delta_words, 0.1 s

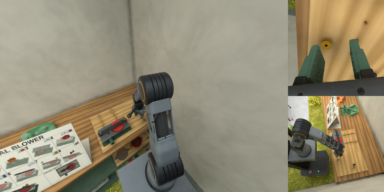R -38 636 468, 0 100 0, -87 0 49, 42. Base. Camera 737, 0 67 74, 100 0 0

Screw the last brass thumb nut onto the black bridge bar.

R right 32 down 27 away 10 tipaway 1 ccw 12 tipright 1 B500500500
